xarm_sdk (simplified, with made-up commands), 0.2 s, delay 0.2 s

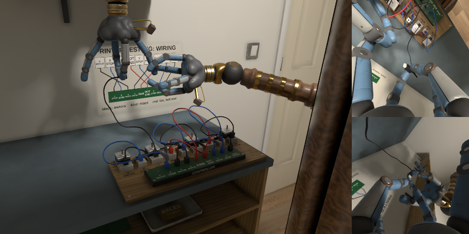R 599 65 269, 32 95 0, 0 0 100, 24, tips 0 -21 179, 146 0 157, 0 22 178, -146 0 157. L 627 162 277, 1 1 -100, -100 1 -1, 6, tips 0 12 179, 116 0 176, 0 -13 178, -116 0 176. Base. Camera -176 386 451, 82 -44 -37, -47 -88 1
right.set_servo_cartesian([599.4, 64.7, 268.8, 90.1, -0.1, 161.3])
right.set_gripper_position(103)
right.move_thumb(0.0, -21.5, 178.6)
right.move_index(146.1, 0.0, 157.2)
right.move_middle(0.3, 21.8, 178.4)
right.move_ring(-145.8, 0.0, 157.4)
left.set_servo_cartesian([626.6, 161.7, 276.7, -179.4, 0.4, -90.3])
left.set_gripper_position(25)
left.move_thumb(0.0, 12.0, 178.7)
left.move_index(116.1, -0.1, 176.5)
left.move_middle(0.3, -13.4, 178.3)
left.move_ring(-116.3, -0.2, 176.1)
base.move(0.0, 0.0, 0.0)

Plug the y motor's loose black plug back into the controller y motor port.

right.set_servo_cartesian([622.8, 132.3, 267.8, 90.2, -0.2, 160.7])
right.move_thumb(0.0, -21.5, 178.1)
right.move_middle(0.3, 22.4, 178.6)
right.move_ring(-145.5, 0.0, 157.8)
left.set_servo_cartesian([626.6, 162.1, 276.7, -179.4, 0.3, -90.4])
left.set_gripper_position(0)
left.move_thumb(0.0, -6.6, 166.9)
left.move_index(115.8, -0.1, 176.7)
left.move_middle(0.2, 12.3, 161.5)
left.move_ring(-116.6, -0.2, 175.9)
base.move(0.1, -0.1, 0.0)
